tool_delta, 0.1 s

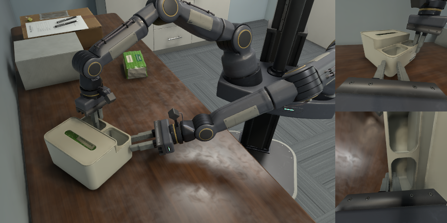R -228 621 714, -1 100 -1, -57 -1 -82, 6. L -99 623 622, -97 21 -11, -11 0 99, 29. Camera 685, 1 62 78, 100 -1 0

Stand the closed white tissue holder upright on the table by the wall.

R503499501502500497498 L499502502500500500499
